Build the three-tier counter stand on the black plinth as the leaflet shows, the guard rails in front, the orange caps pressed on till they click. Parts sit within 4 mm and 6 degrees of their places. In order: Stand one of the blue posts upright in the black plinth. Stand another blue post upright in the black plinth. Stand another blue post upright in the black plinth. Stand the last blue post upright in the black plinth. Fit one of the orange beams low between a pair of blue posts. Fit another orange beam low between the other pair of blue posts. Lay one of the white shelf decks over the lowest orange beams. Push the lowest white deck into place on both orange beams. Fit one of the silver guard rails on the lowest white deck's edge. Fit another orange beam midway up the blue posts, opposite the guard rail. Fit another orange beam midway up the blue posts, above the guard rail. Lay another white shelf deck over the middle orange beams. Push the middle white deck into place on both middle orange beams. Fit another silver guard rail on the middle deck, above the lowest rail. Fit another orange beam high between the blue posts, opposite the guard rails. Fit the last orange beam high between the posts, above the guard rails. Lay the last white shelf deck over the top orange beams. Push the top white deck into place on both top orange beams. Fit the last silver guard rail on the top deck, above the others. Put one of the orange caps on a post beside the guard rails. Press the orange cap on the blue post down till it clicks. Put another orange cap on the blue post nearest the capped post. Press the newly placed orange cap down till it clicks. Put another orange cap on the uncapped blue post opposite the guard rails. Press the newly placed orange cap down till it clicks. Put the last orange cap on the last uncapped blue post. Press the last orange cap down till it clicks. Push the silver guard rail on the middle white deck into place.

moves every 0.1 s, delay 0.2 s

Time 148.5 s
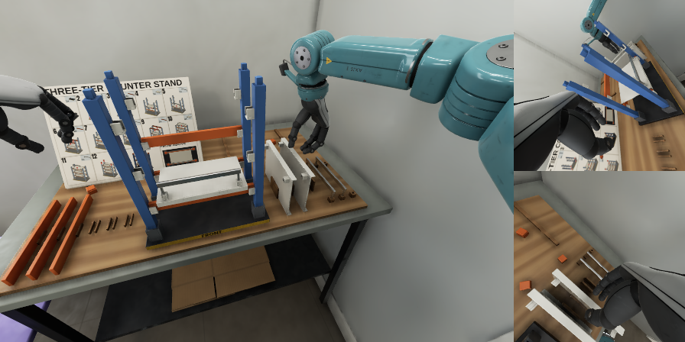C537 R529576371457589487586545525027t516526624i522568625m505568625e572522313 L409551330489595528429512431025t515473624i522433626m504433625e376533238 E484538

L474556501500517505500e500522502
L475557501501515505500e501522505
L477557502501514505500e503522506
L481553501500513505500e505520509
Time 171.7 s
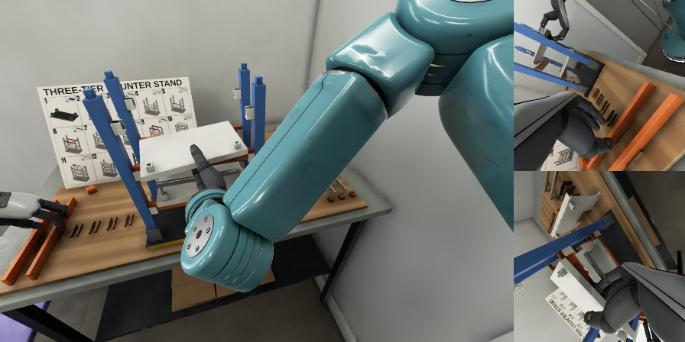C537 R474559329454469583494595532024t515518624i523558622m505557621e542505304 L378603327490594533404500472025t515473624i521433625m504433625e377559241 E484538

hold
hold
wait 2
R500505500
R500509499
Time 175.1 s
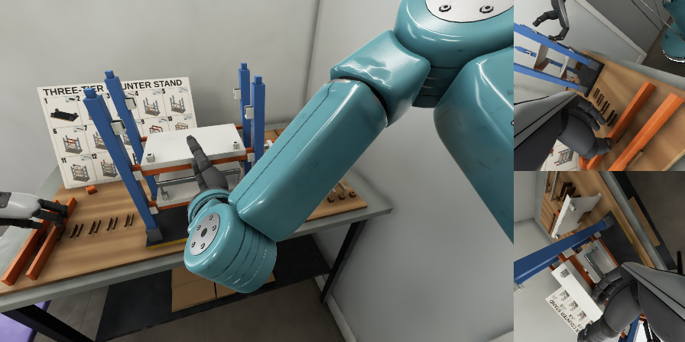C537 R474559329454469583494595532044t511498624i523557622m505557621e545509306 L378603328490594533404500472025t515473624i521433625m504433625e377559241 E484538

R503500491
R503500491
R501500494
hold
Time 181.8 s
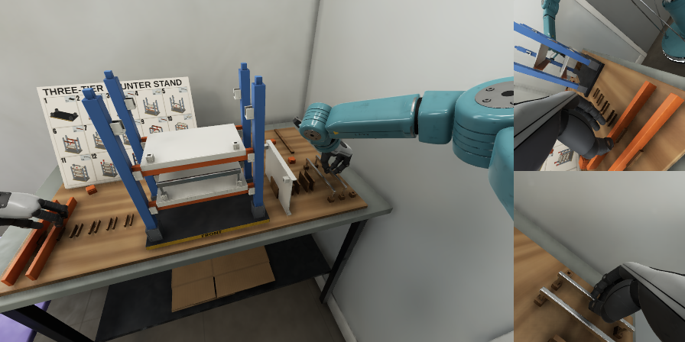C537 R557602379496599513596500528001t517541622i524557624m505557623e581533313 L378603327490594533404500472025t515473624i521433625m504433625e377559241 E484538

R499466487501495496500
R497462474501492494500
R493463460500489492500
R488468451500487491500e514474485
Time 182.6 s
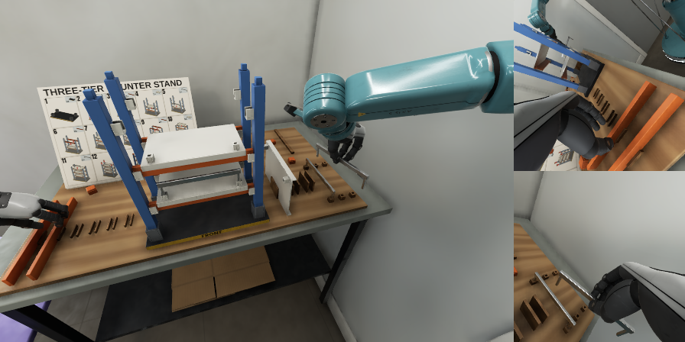C537 R551576355508598516584484552001t518541622i524557624m505557623e589516305 L378603328490594533404500472025t515473624i521433625m504433625e377559241 E484538

R464475455495476498500
R460474459495475501500
R456473464495474503500
R454472469495473505500e492482491
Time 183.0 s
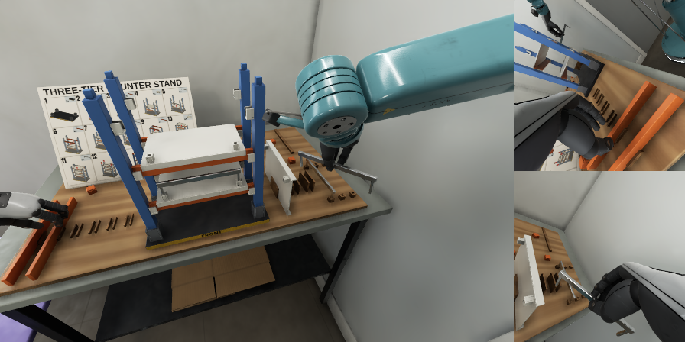C537 R538565335509599514561483577001t518541622i524557624m505557623e589508301 L378603328490594533404500472025t515473624i521433625m504433625e377559241 E484538

R452471474495473506500
R449470478496473507500
R447470484498474507500
R445471489499474506500
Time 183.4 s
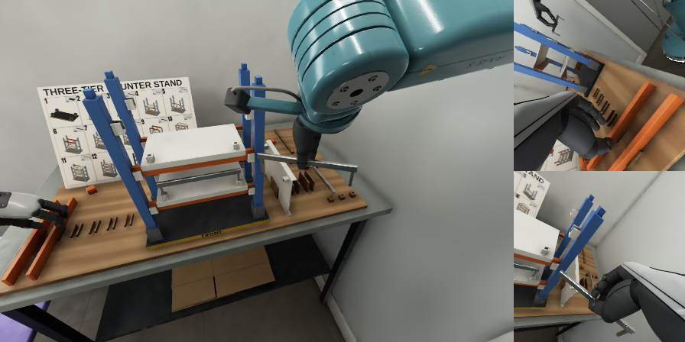C537 R518554323498600509529491595001t518541622i524557624m505557623e586501298 L378603328490594533404500472025t515473624i521433625m504433625e377559241 E484538

R443473495499475506500e477494503
R442475502499477506500
R443482513500480505500
R446491523500482504500
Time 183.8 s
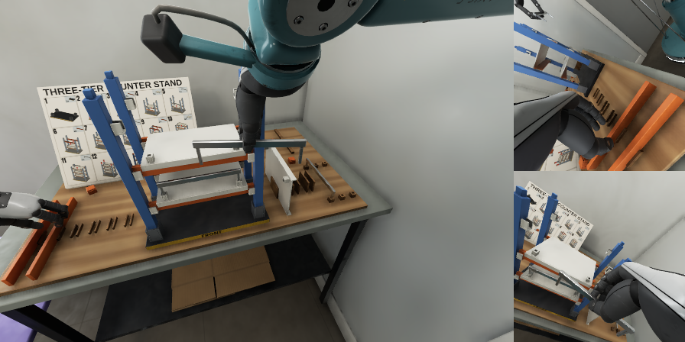C537 R495542318487599505493494600001t518541622i524557624m505557623e578498298 L378603328490594533404500472025t515473624i521433625m504433625e377559241 E484538

R457503531501485503500
R469512534501489502500
R482514528501493502500
R491511519
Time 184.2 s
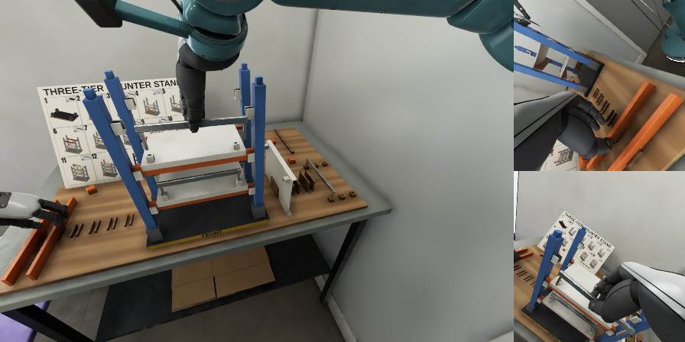C537 R475539328483599502470493595001t518541622i524557624m505557623e565501303 L378603327490594533404500472025t515473624i521433625m504433625e378559241 E484538

R497506509500498501500
R499502503
hold
hold
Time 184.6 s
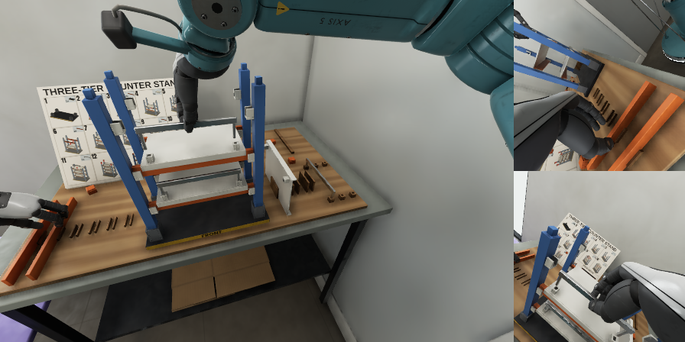C537 R472543335482598501465492593001t518541622i524557624m505557623e562506306 L378603328490594533404500472025t515473624i521433625m504433625e377559241 E484538

R500502500500501499500
R500504500499502498500
R499505500498503498500
R500505500498502498500
R500505500
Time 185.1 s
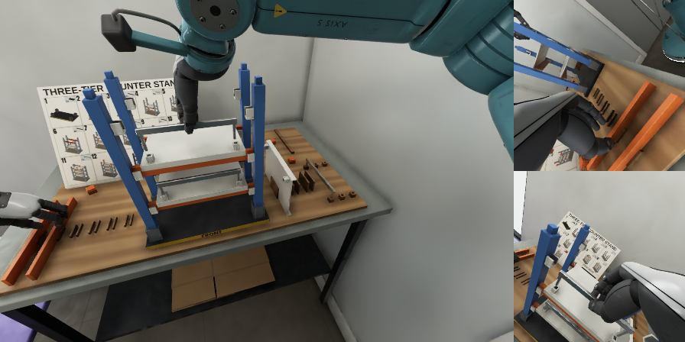C537 R471544335483599501466493594001t518541622i524557624m505557623e562506307 L378603328490594533404500472025t515473624i521433625m504433625e377559241 E484538

R500504500
R500504500
R500505500
R500506499
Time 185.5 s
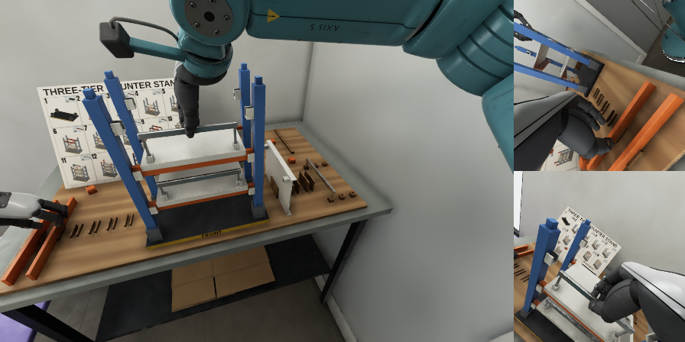C537 R471546335485599499467496594001t518541622i524557624m505557623e560507307 L378603328490594533404500472025t515473624i521433625m504433625e377559241 E484538

R500506499
R501505499
R501504498e500498499
hold
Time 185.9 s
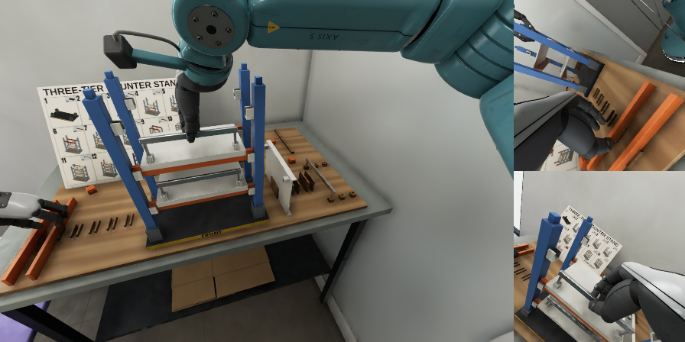C537 R471548334485599500467495594001t518541622i524557624m505557623e561507307 L378603328490594533404500472025t515473624i521433625m504433625e377559241 E484538

hold
hold
hold
Rt501511496i499494498m500495498
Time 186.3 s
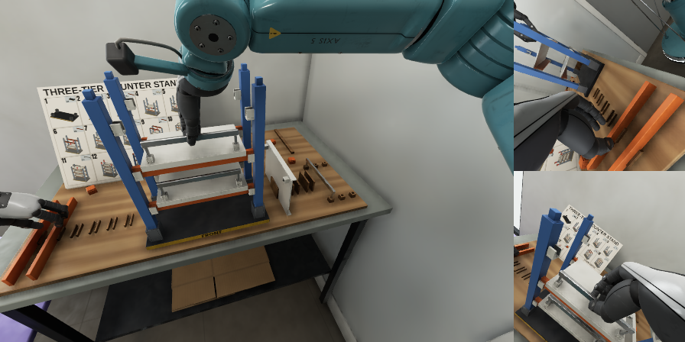C537 R472549334485599500468495594001t518541622i524557624m505557623e561507307 L378603328490594533404500472025t515473624i521433625m504433625e377559241 E484538

Rt499500500i500499500m500499500
Rt500499500i500501500m500501500
Rt500499500i500502500m500502500
Rt500499500i500502500m500502500
Rt500498500i500503500m500503500
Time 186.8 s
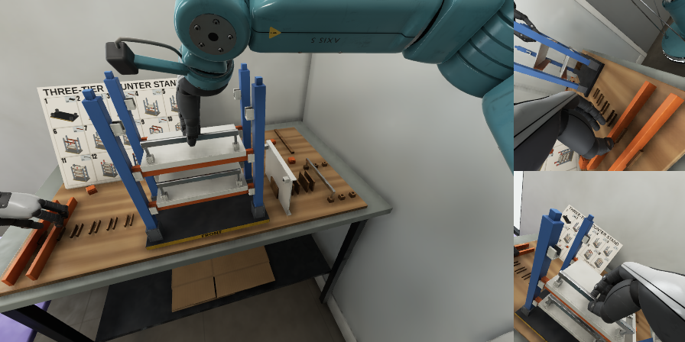C537 R472549334485599499467495594005t518538623i524558624m506558623e561507307 L378603328490594533404500472025t515473624i521433625m504433625e377559241 E484538

Rt499489501i500508501m500508501
Rt498489501i499508501m499508501
Rt498491501i498505501m499506501
hold
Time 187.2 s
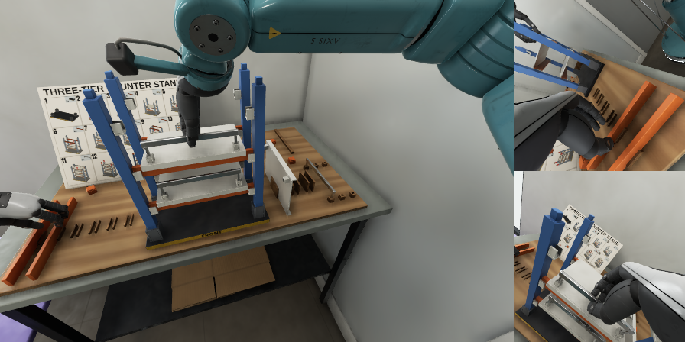C537 R472549334485599499467496594017t517532624i524565625m506564624e561507307 L378603328490594533404500472025t515473624i521433625m504433625e377559241 E484538

Rt499498500
Ri499500500
hold
Rt500499500
R500497500
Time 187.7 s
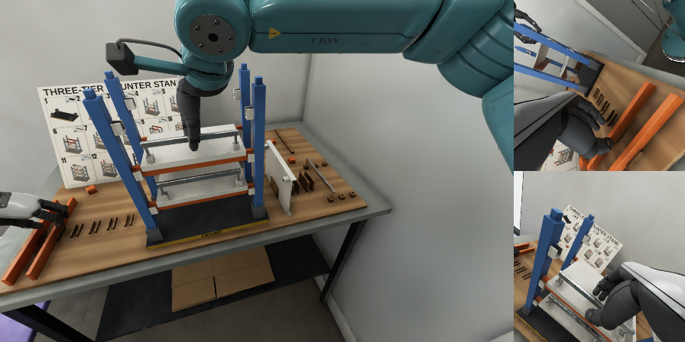C537 R472549334485599499467495594027t515526624i521568625m505568625e561507307 L378603328490594533404500472025t515473624i521433625m504433625e377559241 E484538

R500490500
R500481500500501500500
R500473500500502500500
R506466502500507503500
R518460505499516506500
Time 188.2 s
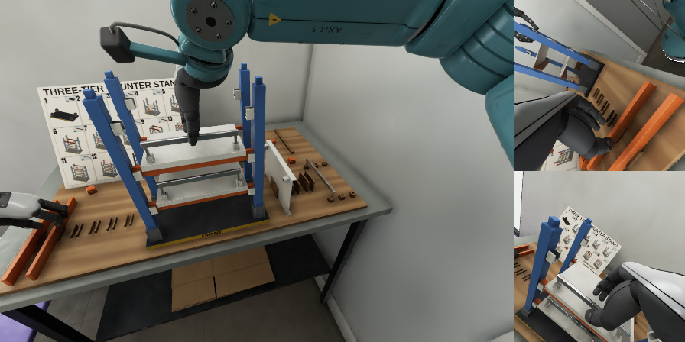C537 R472545334485599500468495595027t515526624i521568625m505568625e561506306 L378603328490594533404500472025t515473624i521433625m504433625e377559241 E484538

R530461512499523509500
R538466520498526511500
R542476529497528510500
R543486537495528509500e516497495
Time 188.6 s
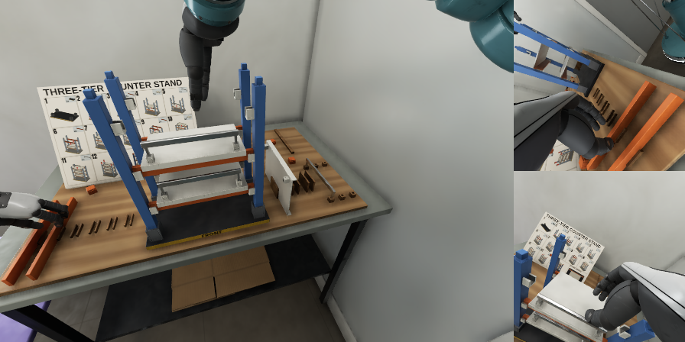C537 R478530337477597503488495599027t515526624i521568625m505568625e564500302 L378603328490594533404500472025t515473624i521433625m504433625e377559241 E484538

R542500542493527506500
R540514544490526503500
R535529542487525501500
R529539535485525500500
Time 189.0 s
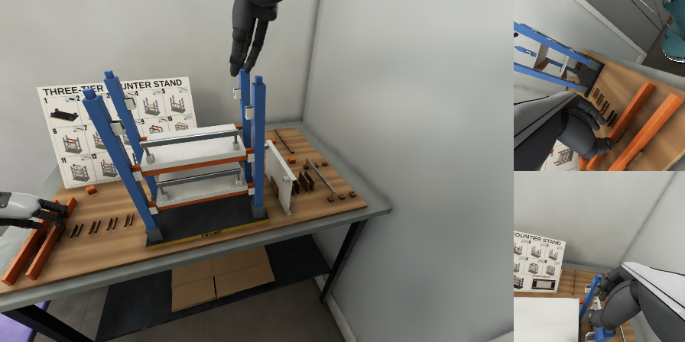C537 R496523351466594507528503596027t515525624i521568625m505568625e571499301 L378603327490594533404500472025t515473624i521433625m504433625e377559241 E484538

R525547527484525500500
R522553520483525501500
R520557513484525502500
R518560506485524502500
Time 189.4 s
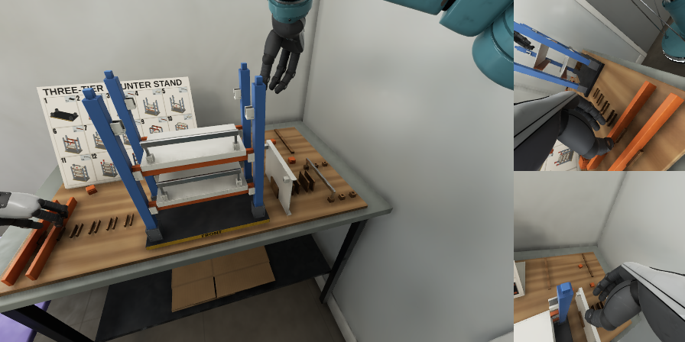C537 R510541367466594497564525572027t515525624i521568625m505568625e566509308 L378603327490594533404500472025t515473624i521433625m504433625e377559241 E484538

R514558501486522503500
R510554498488519503500
R505543497491515502500
R501528497493510501500
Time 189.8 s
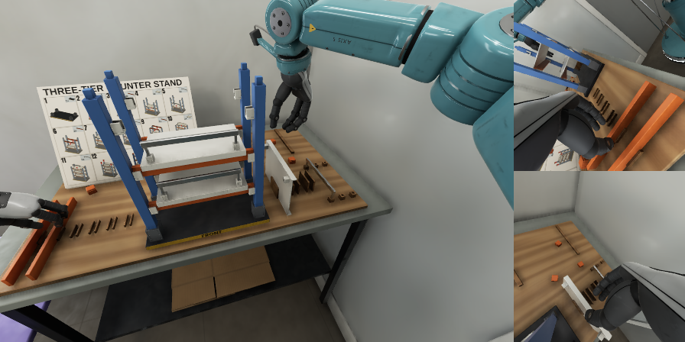C537 R516563369461591490581539544027t515525624i521568625m505568625e566518312 L378603327490594533404500472025t515473624i521433625m504433625e377559241 E484538

R499514498496506501500
hold
hold
hold
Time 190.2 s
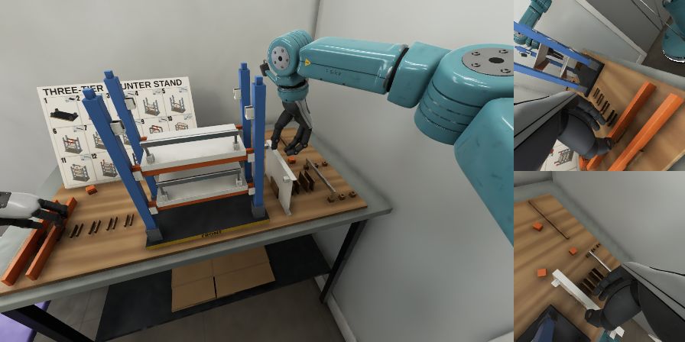C537 R517576368457589487586545525027t515525624i521568625m505568625e566525314 L378603327490594533404500472025t515473624i521433625m504433625e377559241 E484538

hold
L500506500t500498500i500502500m500502500
L500512500i500501500m500501500
R500500500 L500516500t500491498i500505499m500503499
L499514500t499500500i500500501m501500500
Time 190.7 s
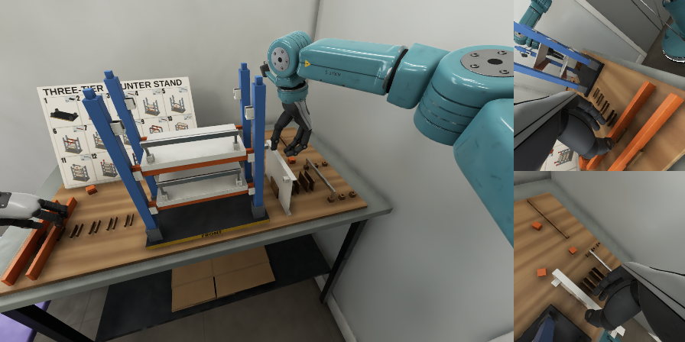C537 R517576368457589487586545525027t515525624i521568625m505568625e566525314 L378603327490594533404500472024t515473624i521433625m504434625e377559241 E484538

L500509499t500493498i500504499m500503499
Lt500502501i500500501m500501501
L500500500t500497500i500504499m500501500
Lt501489497i500508498m500503499
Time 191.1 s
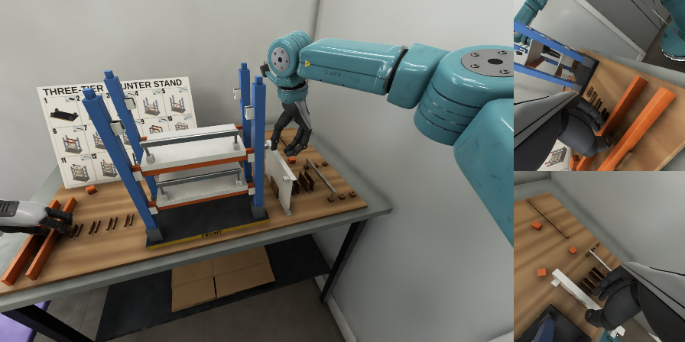C537 R517576368457589487586545525027t515525624i521568625m505568625e566525314 L378609327490594533404500472018t515468623i521436625m504435625e378562241 E484538

Lt500496501i500506500m500506501
Lt503485496i500511496m500511495
Lt505478489i500511495m501511494
Lt504478489i500510496m501511494
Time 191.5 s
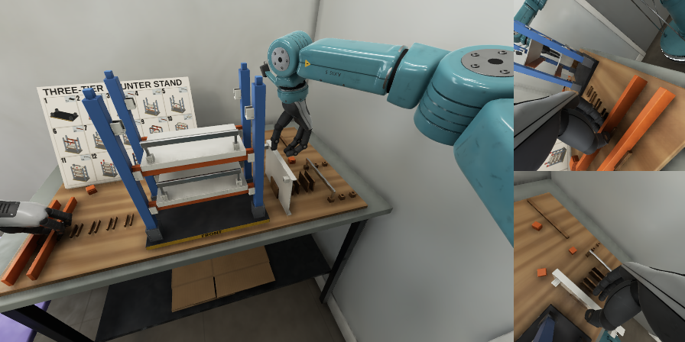C537 R517576368457589487586545525027t515525624i521568625m505568625e566525314 L378609327490594533404500472006t516462623i521442624m504439625e378562241 E484538

Lm501511494
Lt503480491m501511494
Li499510496
hold
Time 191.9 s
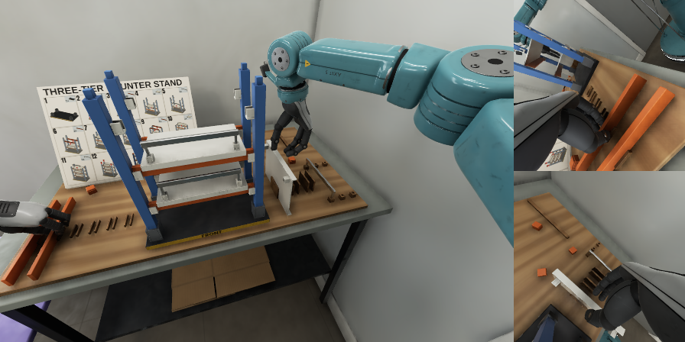C537 R517576368457589487586545525027t515525624i521568625m505568625e566525314 L378609327490594533404500472002t517460622i522443624m505443623e378561241 E484538

hold
hold
L500494500
L500486500
L501479500
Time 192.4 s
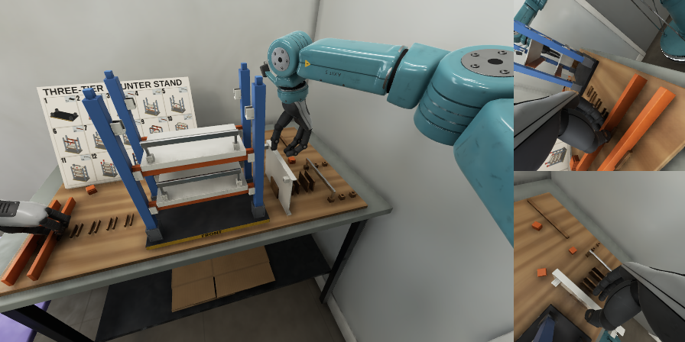C537 R517576368457589487586545525027t515525624i521568625m505568625e566525314 L378609327490594533404500472002t518461622i522443624m507443623e378561241 E484538

L504478499
L515477496500498499500
L527477491500495499500
L539474485500492499500
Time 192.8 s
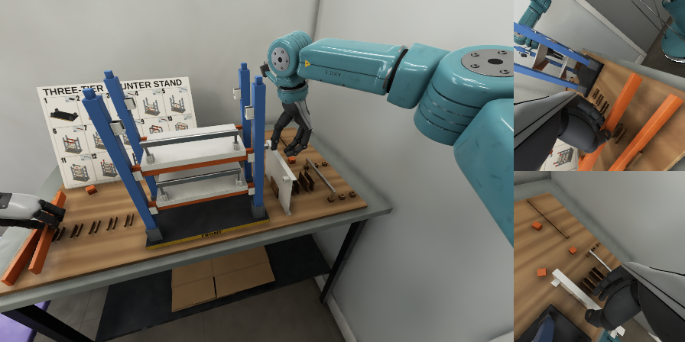C537 R517576368457589487586545525027t515525624i521568625m505568625e566525314 L379602327490594533404500472002t519461622i523443624m507445622e377559240 E484538

L547470481500491498500e489488474
L550466480500489498500e491485477
L550465479500488497500e493485482
L549464479500486497500
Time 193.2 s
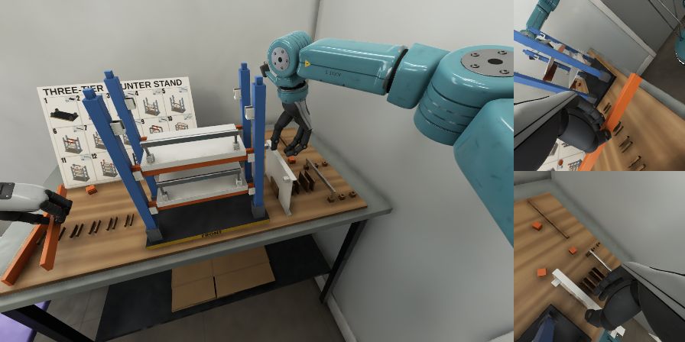C537 R517576368457589487586545525027t515525624i521568625m505568625e566525314 L397589321488594532408501461002t519461622i523443624m507445622e372554229 E484538

L549463480500484497500
L549461482500483497500
L549461484499482497500
L549461487499482497500
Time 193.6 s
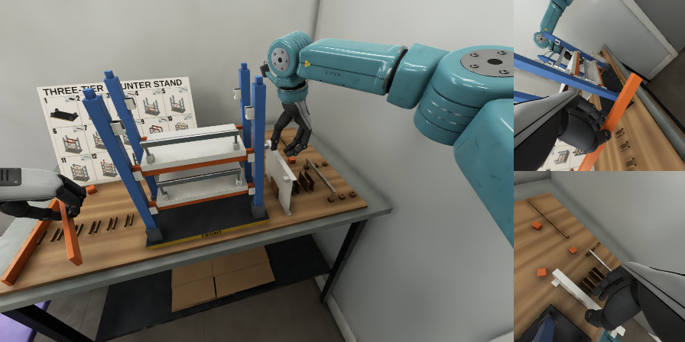C537 R517576368457589487586545525027t515525624i521568625m505568625e566525314 L415575313484594530417504444002t519461622i523443624m507445622e371549226 E484538

L550461490499481497500
L551461493499481498500
L551461496499482499500e534460550
L551462500499483499500e543454547
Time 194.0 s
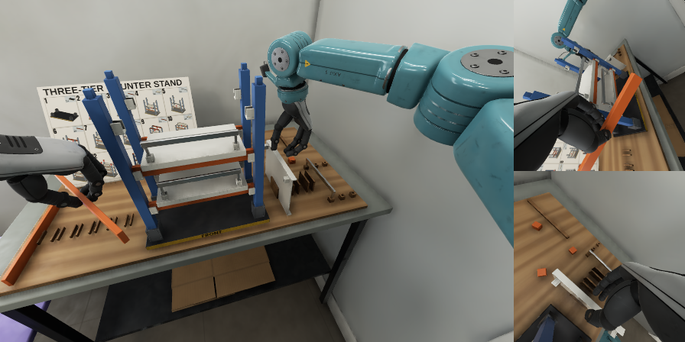C537 R517576368457589487586545525027t515525624i521568625m505568625e566525314 L435559307480595525435506425002t519461622i523443624m507445622e375541238 E484538

L552462504499484500500
L552464509500485500500
L552466513500487501500
L548470518500489501500
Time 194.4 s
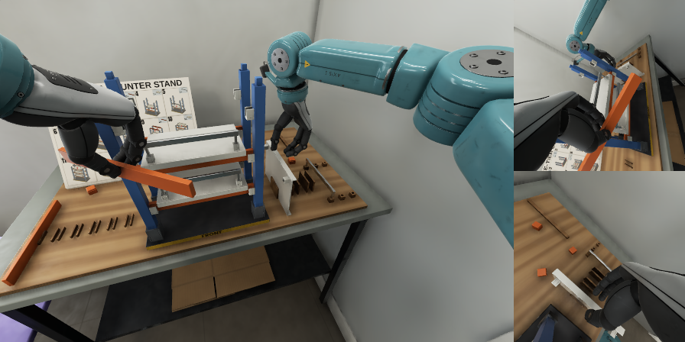C537 R517576368457589487586545525027t515525624i521568625m505568625e566525314 L457543307475595518456505411002t519461622i523443624m507445622e392524258 E484538

L541474521500490501500e553465509
L526483522500492501500e537469498
L510490523501494501500e522478494
L495496527501496500500e509492498
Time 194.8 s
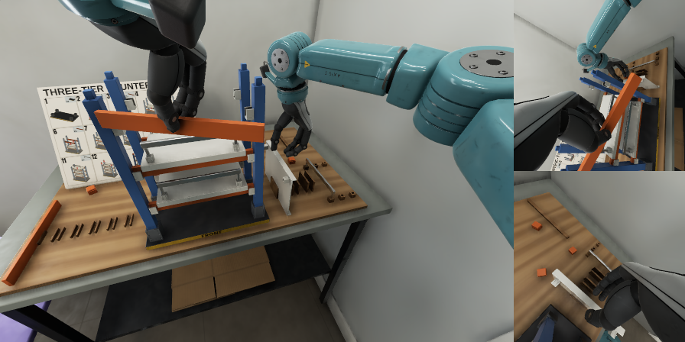C537 R517576368457589487586545525027t515525624i521568625m505568625e566525314 L476530314471595512472503404002t519461622i523443624m507445622e416508268 E484538

L486499531501497500500
L480501532500496500500
L477501531500494500500
L476500529501492500500
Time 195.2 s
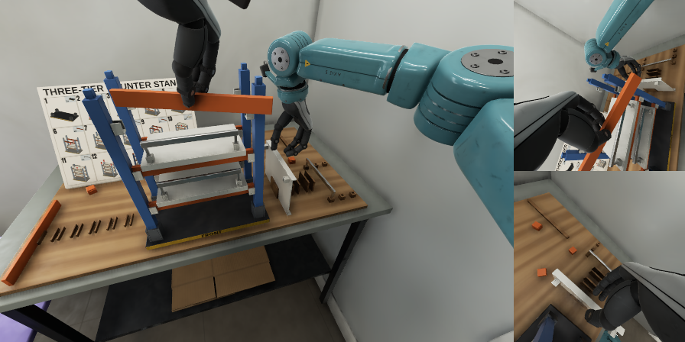C537 R517576368457589487586545525027t515525624i521568625m505568625e566525314 L477527325469595510480504402002t519461622i523443624m507445622e423503267 E484538

L479499528501491500500
L485500524501491500500
L492500521501491500500
L498502524500488500500
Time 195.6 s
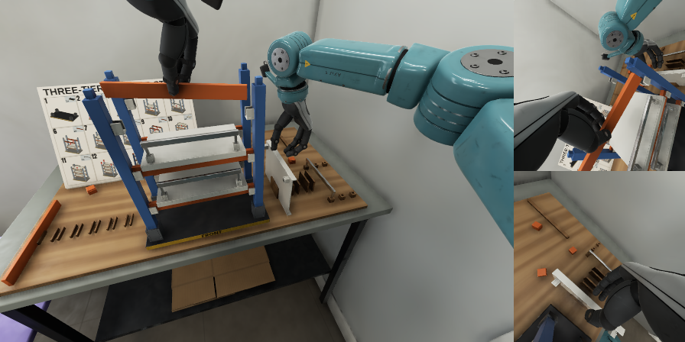C537 R517576368457589487586545525027t515525624i521568625m505568625e566525314 L467527337468595506490503401002t519461622i523443624m507445622e424505269 E484538

L502504528500486500500
L504505525500487500500
L503504517501491500500
L502502508501495500500
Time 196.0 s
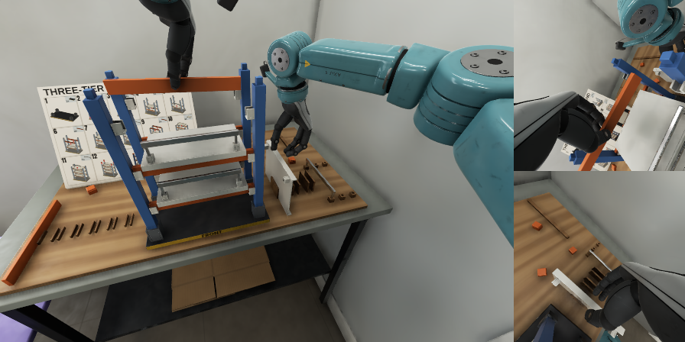C537 R517576368457589487586545525027t515525624i521568625m505568625e566525314 L465528348468595500508503400002t519461622i523443624m507445622e435507273 E484538

hold
hold
hold
L498499500
